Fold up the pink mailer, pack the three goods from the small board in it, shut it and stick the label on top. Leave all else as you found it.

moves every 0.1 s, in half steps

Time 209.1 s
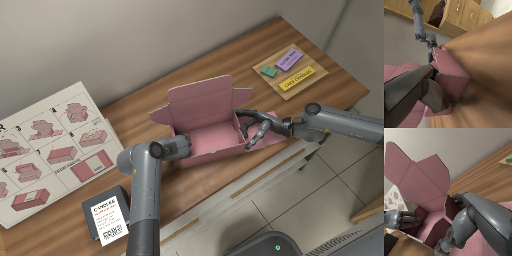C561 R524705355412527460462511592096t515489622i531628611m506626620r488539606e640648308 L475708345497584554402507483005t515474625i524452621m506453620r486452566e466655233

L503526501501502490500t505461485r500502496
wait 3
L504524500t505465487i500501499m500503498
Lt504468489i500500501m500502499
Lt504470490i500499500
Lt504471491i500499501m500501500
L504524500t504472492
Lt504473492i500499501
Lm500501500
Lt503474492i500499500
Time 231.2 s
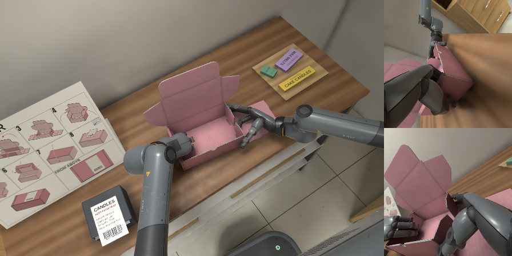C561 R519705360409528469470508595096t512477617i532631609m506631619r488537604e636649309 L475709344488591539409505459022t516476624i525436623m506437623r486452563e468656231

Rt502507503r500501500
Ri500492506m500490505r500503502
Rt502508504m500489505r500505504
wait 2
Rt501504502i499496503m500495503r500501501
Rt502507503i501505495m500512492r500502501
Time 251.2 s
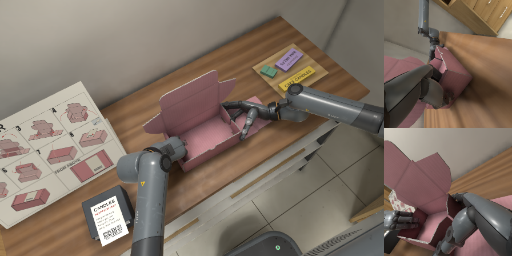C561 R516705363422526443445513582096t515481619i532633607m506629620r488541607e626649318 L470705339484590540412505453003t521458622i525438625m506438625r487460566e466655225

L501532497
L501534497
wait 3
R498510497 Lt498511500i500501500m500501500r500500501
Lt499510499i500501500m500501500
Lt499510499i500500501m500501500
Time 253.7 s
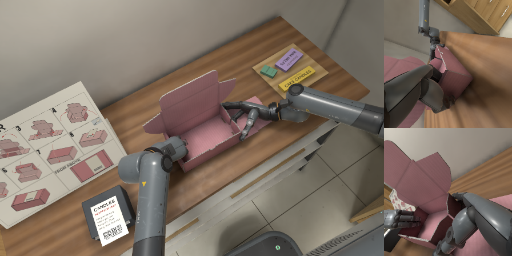C561 R517705362422526443444514582096t515485621i532636605m506632618r488538605e626649318 L470706340484590540412506453012t519466622i525438625m506438625r487459562e467655225

Rm500487506r499507503
hold
Rt499493497i499497503m500496501r500499501
Rt499488494m500496501r500498501
Rt499487493i500496503m500495502r500497501
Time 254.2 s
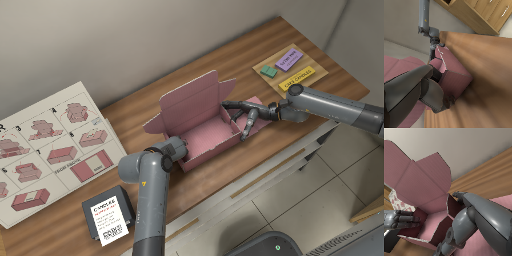C561 R517705362422526443444514582096t514479618i533637603m506630618r488538606e626648319 L470706340484590540412506453012t519466622i525438625m506438625r487459562e467655225

Rt500496498i500498502m500493503r500499501
Rt500502501i500499501m500492504r500501500
Rt500505503m500492504r500503500
Rm500492504r500505500
Rt500502501m500492505r499506500
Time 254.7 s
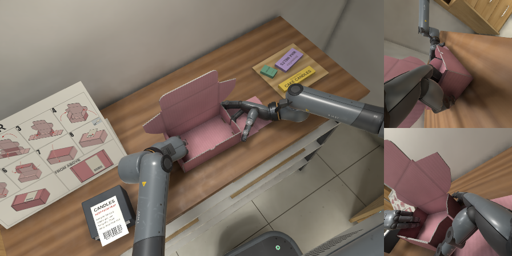C561 R516705363422526443444513582096t514477617i532635605m506629618r488538605e626648319 L470706340484590540412506453012t519466622i525438625m506438625r487459562e467655225

Rm500492505r499506501
Rm500492505r499506503
Rm500491505r500506505
Rm500490505r500503505
Rm500491504r500501503
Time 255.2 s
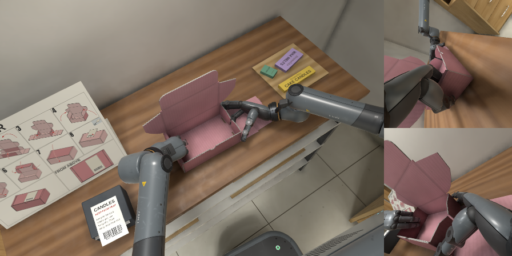C561 R517705363422526443445514582096t514478618i532635605m506630619r488541607e626648318 L470706340484590540412506453012t519466622i525438625m506438625r487459562e467655225

Rm500492503r500499502
Rm500493503r500499501 L497532495
Rm500494502r500499501 L500532496
Rr500499499
Rr500500498 L501532497
Rm500496502r500501498 L503532498
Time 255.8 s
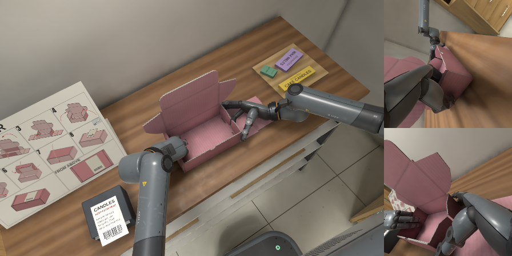C561 R516705363422526443444513582096t514478618i532635605m506628619r488538606e626648319 L471706340484590540412506453011t519466622i525438625m506439625r487459562e467655225

Rr500502499 L503532498
Rm500497502r500503499 L503532498
Rr500503501
Rm500496503r500503503
Rm500495504r500503504
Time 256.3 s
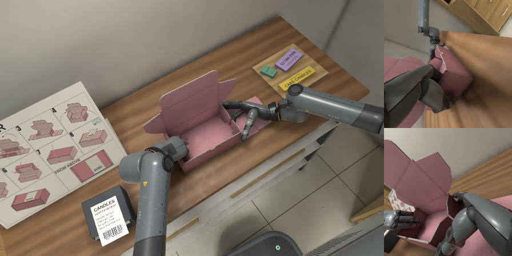C561 R517705362422526443445514582096t514478618i532635605m506630619r488540605e626648319 L471706340484590540412506452011t519466622i525438625m506439625r487460561e467655225

Rm500494504r500502504
Rm500492504r500501503
Rm500493503r500500502
Rm500495502r500500501
Rm500496501r500500499
Rm500497500r500501498 L498530494
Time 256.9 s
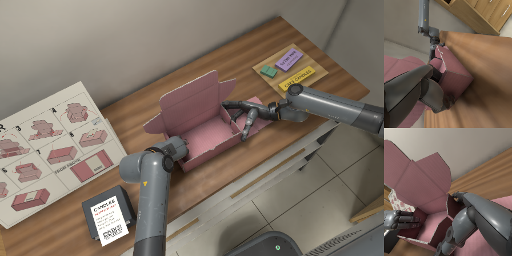C561 R516705363422526443444513582096t514478618i532635605m506628619r488538606e626648319 L471706340484590540412506452011t519466622i525438625m506439625r487460561e467655225

L496530493
Rr500502499 L493532493
Rm500497502r500503500 L493532493
Rm500497503r500503501 L493532493
Rm500496504r500503503
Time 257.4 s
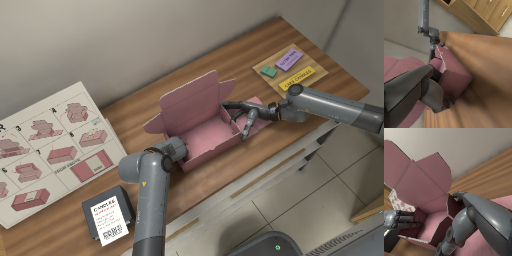C561 R517705362422526443444513582096t514478618i532635605m506630618r488540604e626648318 L470706340484590540412506453011t519466622i525438625m506439625r487459562e467655225

Rm500494504r500502504
Rm500492505r500500503
Rm500491504r500499502
Rm500492503 Lt500502501
Rm500495502r500499500 Lt502487499
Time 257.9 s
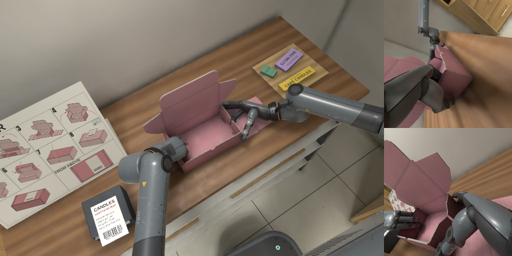C561 R517705363422526443445513582096t514478618i532635605m506628620r488538607e626649318 L470706340484590540412506453012t519467622i525438625m506439625r487459562e467655225

Rm500496501r500501499 Lt503482496
Rm500497500r500502498 Lt504480494
Rm500497500r500504499 Lt505475488
Rm500498501r500504500 Li500501500
Rm500497502
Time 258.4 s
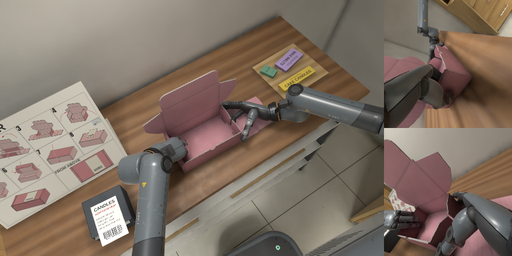C561 R517705362422526443444514582096t514478618i532635605m506630618r488540604e626648319 L470706339483590541412505453005t521459622i525437625m506437625r487458564e467655225

Rm500496503r500503503
Rm500495504r500502504
Rm500495505r500501503
Rm500493505r500500503
Rm500492504r500499502
Rm500494502
Rm500498500r500500499
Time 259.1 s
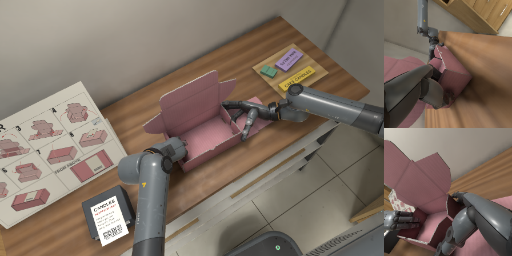C561 R517705363422526443444513582096t514478618i532635605m506628620r488538608e626649318 L470706339483590541412505453005t521458622i525437625m506437625r487458563e467655224

Rm500500499r500501498 L500530496
Rm500501498r500503499 L500526496
Rr500504499 L500524496
Rm500499499r500504500 L501520497
Rm500498501r500504501 L501518497e508504505
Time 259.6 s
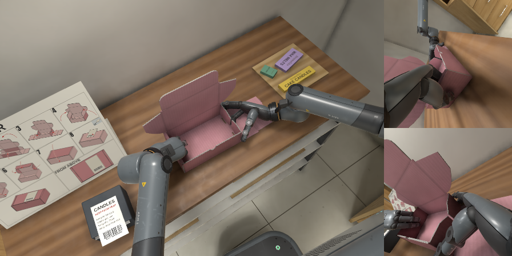C561 R517705362422526443444514582096t514478618i532635605m506630617r488540604e626648318 L470706339483590540412504453005t521458622i525436626m506436626r487458564e466655224

Rm500496503r500504504
Rm500495504r500502504 L501518497
Rm500495504r500501503
Rm500495504r500500503
Rm500495504
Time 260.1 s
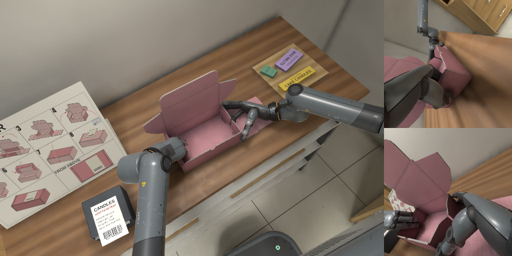C561 R516705363422526443445514582096t514478618i532635605m506629620r488539607e626648318 L470706339483590540412504453005t521458622i525436626m506436626r487458565e467655224

hold
Rm500495502r500502501 Li500501499m500501499
Rm500497500r500503499 Li499513496m500512495
Rm500501498r500504499
Rm500501498r500505500 Li499512496
Rr500505501 Li499510497
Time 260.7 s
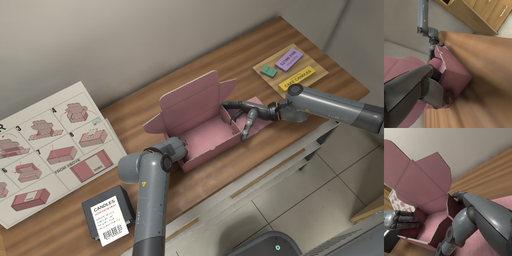C561 R516705362422526443444514582096t514478618i532635605m506630618r488539605e626648318 L470706339483590540412505453004t521458622i525438625m506438625r487458564e467655225

Rm500498500r500505503 Lm500510496
Rm500497502r500504504
Rm500496503r500502504
Rm500495505r500501503 L499518498
Rr500500502
Rm500494504r500500502
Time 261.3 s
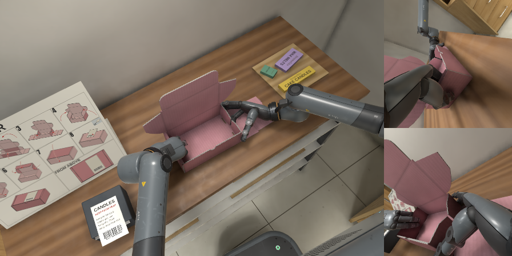C561 R516705363422526443445514582096t514478618i532635605m506629620r488539607e626648319 L470706339484590540412505453004t521458622i525438625m506438625r487458564e467655225

Rm500493503r500500501
Rm500495502r500501500
Rm500498500r500502499
Rm500500499r500503499 L498520497
Rm500501498r500504499 L498524497
Rr500504501 L498528497
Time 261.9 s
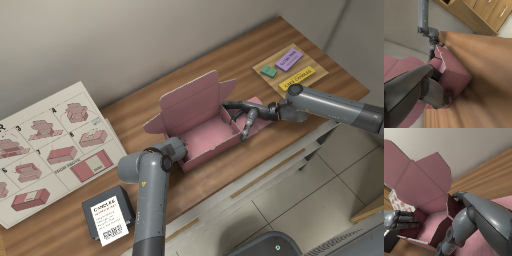C561 R516705362422526443444514582096t514478618i532635605m506629618r488539604e626648318 L470706339484590540412505453004t521458622i525438625m506438625r487458564e467655225

Rr500504502 L498534497
Rm500497501r500503504 L497536495
Rm500495503r500501503 L497540495
Rm500494505r500499502
Rt501503502m500495504r500497501
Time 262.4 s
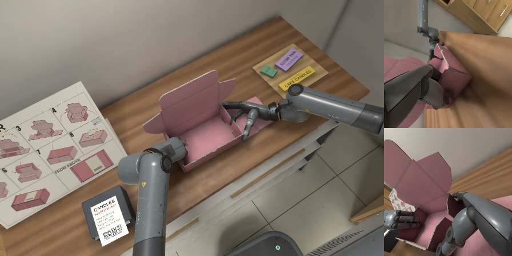C561 R517705362422526443444513582096t513477617i532635605m506630618r488540607e626648318 L470706339483590541412505453004t521458622i525438625m506438625r487458564e467655225

Rt501504502m500495504r500497500
Rm500494504r500497499
Rm500493504r500498497
Rm500492504r500499497
Rm500494502r500502498
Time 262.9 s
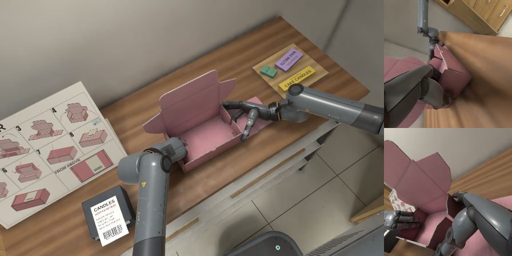C561 R517705362422526443444513582096t514479619i532635605m506629620r488537605e626649318 L470706339484590541412505453004t521458622i525438625m506438625r487458564e467655225

Lt503486493i500502499m500502499r500500501
Lt499507500i501494500m500493500
Lt498510500m500494499
Lt498512500i501494500m500494499
Rm500499500r500502503 Lt499507500i500497500m500498500
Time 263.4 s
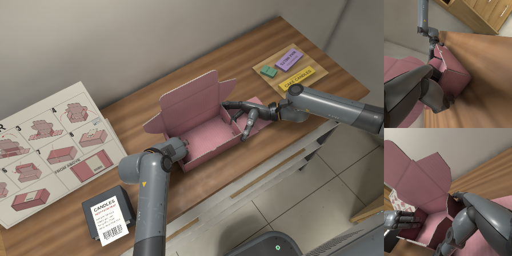C561 R517705362422526443444513582096t514480619i532635605m506629619r488538603e626649318 L470707339484590540412505453018t519467621i525433625m506432624r487457562e467655225

Rr500503504 Lt500498500i500500501m500500501
Rm500497501r500503505 Lt501494500i500502500m500502501
Rm500496502r500504505 Lt501493500
Rm500494503r500505504
Rm500493504r500504502
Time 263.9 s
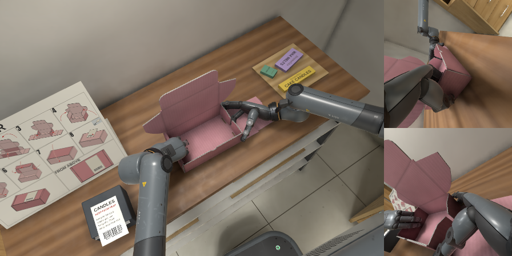C561 R517705362422526443444513582096t514480619i532635605m506630618r488539608e626648318 L470707339484590540412505453013t520463621i525433625m506433625r487457562e467655225

Rm500492505r500504500
Lt500499500
Lt501497500
Lt501495499
Lt501494498
Rt501510504m500498500r500499500 L494534494
